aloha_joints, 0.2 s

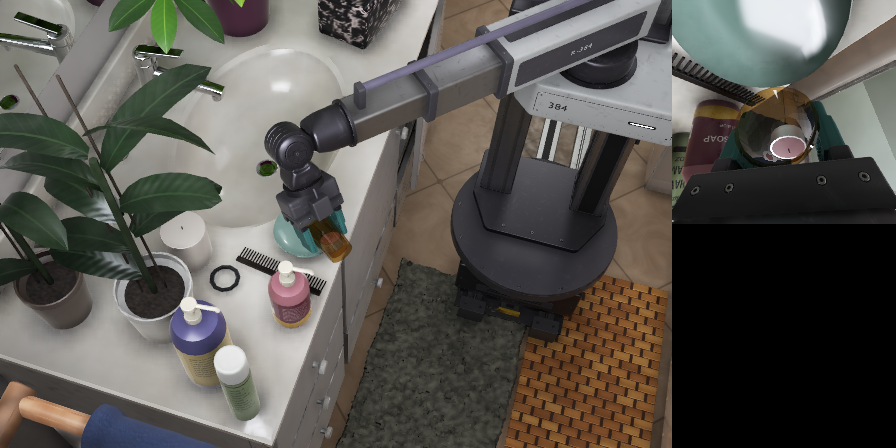R joints 45 120 120 28 -94 82, 556 -379 69, 27 38 -88, -82 58 0, 53. Torso joints 541. Base. Camera 1242 -103 1257, -51 -19 -84, -31 95 -2
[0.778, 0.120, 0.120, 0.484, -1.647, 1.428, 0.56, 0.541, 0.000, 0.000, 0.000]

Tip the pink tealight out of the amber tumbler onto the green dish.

[0.766, 0.120, 0.120, 0.442, -1.638, 1.433, 0.48, 0.541, 0.000, 0.000, 0.000]
